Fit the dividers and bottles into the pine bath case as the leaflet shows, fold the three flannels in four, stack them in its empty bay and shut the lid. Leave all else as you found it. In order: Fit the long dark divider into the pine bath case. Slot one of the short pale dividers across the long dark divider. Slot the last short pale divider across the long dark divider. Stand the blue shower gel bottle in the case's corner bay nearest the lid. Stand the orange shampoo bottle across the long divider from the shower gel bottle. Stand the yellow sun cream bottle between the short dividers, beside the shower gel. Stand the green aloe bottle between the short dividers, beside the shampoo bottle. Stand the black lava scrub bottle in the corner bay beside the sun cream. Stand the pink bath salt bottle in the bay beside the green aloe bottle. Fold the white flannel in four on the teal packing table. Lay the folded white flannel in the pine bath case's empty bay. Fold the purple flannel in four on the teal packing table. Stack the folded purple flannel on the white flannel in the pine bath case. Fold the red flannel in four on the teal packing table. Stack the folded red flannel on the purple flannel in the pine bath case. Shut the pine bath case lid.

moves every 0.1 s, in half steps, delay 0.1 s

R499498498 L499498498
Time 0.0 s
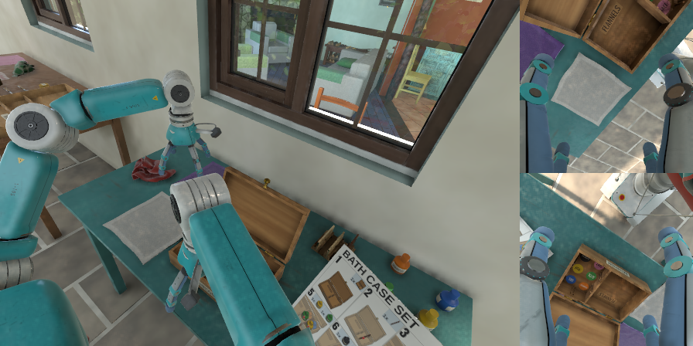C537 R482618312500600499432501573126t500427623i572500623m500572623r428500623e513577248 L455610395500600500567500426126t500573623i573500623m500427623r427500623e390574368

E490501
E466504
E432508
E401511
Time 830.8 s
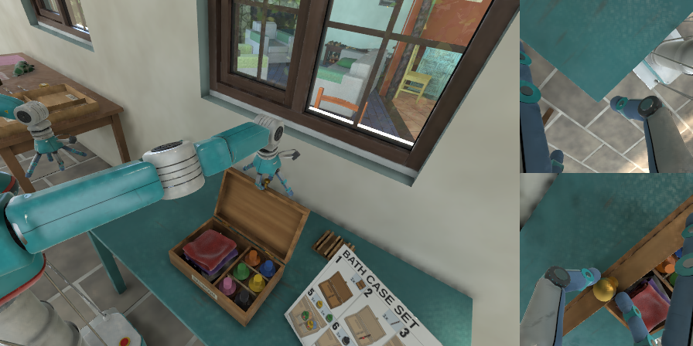C537 R516633408511598515442519421028t500482622i591500613m500523623r409500613e464575344 L320662444511599492580486441084t500515623i594500611m500417618r404500608e244592442

Rt500505497i494500504m500486494r503500502
Rt500506497i496500502m500485494r503500502
Rm500484493r503500502
Rt500507497i495500503m500483493r505500503
Ri494500503r506500504
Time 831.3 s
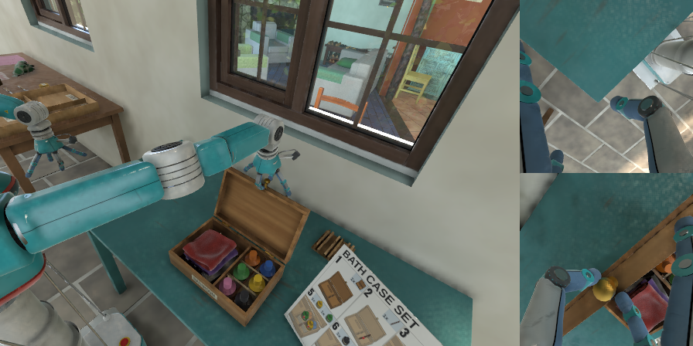C537 R515633408511598515442518421027t500483621i585500617m500523623r412500615e464575344 L320662444511599492580486441084t500515623i594500611m500417618r404500608e244592442

R500494500r506500503
R498492498i495500503r505500503
R497490495502500498500i496500502
R494490490t500507497i496500502m500487494r504500502
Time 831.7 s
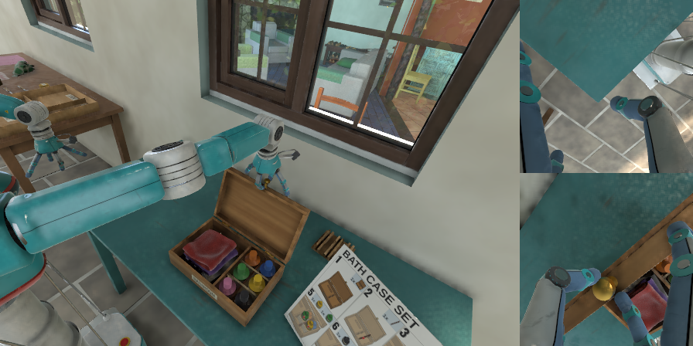C537 R515633408511598515442518421021t500484621i579500620m500518621r419500619e464575343 L321662444511599492580486441084t500515623i594500611m500417618r404500608e244592442

R492490488502500498500t500506497m500491496
R492490488r502500501
R492492490m500490496r502500501
R492492490500500498500t500506498r502500501
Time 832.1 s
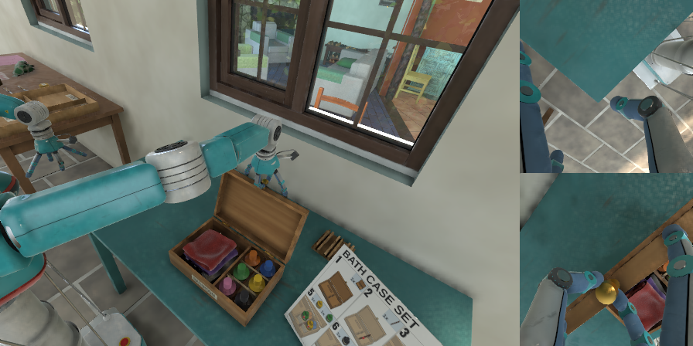C537 R514632406512598516442520421014t500487620i576500622m500514620r422500621e468571337 L321662444511599492580486441084t500515623i594500611m500417618r404500608e244592442

R492492488
R492492488t500507497m500490495e505482485
R492492488t500506498m500491496
R492492488t500503499m500494498
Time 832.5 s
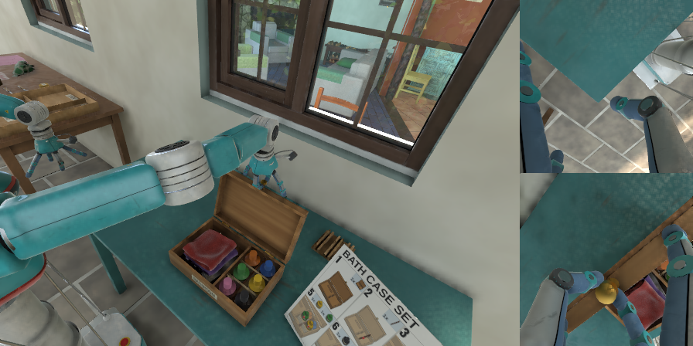C537 R513631404513598516442521421014t500487621i575500622m500514621r424500622e470568333 L321662444511599492580486441084t500515623i594500611m500417618r404500608e244592442

R492494488t500501500m500496499
R490494488502500500500t500501500i502500499m500498499r499500499
R490494488t500499500i505500498m500500499r496500498
R490494488t500499500i508500496m500501500r493500496
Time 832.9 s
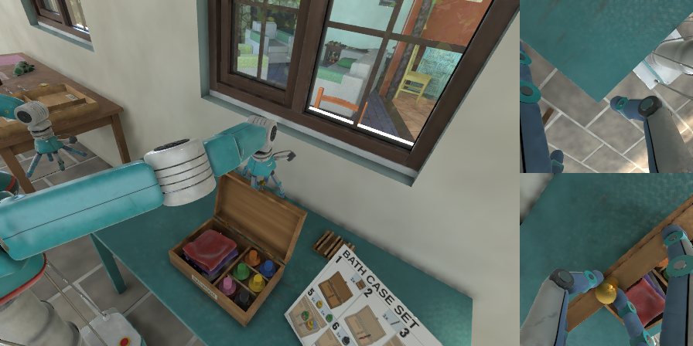C537 R511630402513598517442521421015t500486622i576500622m500514622r424500622e471565330 L321663444511599492580486441084t500515623i594500611m500417618r404500608e244592442

R492494490500500498500i509500495m500502500r491500495
R492494490i509500495m500501501r491500494
R490494490i508500495r492500495
R490496488t500502500i504500497m500497500r495500497
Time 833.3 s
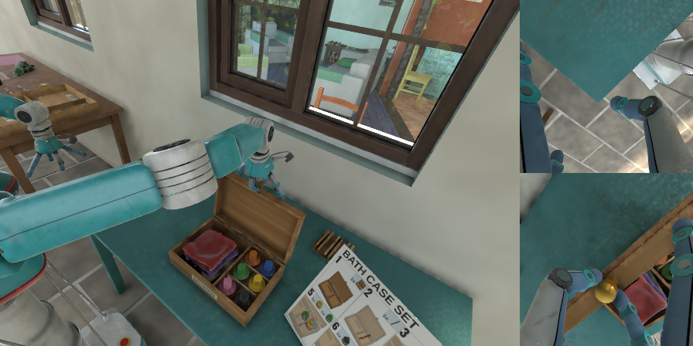C537 R510630400513598517442522422018t500485622i585500617m500516622r416500617e472563326 L321662444511599492580486441084t500515623i594500611m500417618r404500608e244592442

R492496488t500497501i508500493m500502501r492500494
R492496488i509500493m500502501r492500494
R493496492t500496501
hold
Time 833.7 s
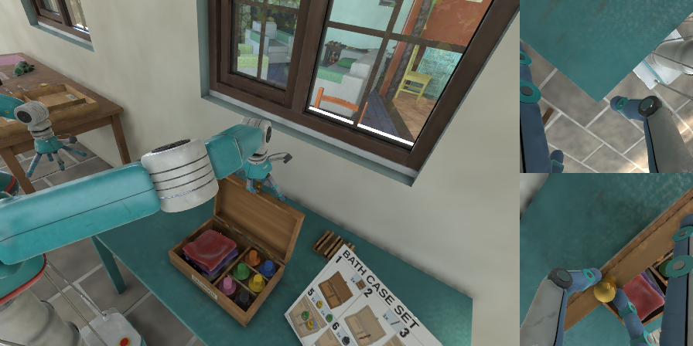C537 R508630398513598517442522422021t500482623i591500613m500516623r407500611e473561323 L321662444511599492580486441084t500515623i594500611m500417618r404500608e244592442

R498498498i502500498
Rt500501500
hold
R497496497
R495496493502500500500
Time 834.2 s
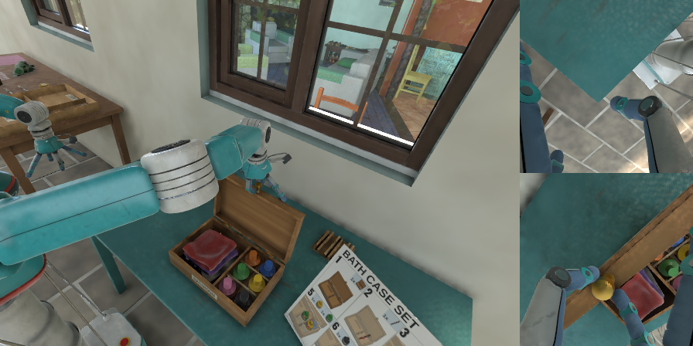C537 R508630398513598517442522422023t500481623i596500608m500517623r403500608e473561323 L321662444511599492580486441084t500515623i594500611m500417618r404500608e244592442

R491494486502500498500t500502499
R486494479
R479494473502500498500
R475496466502500498500
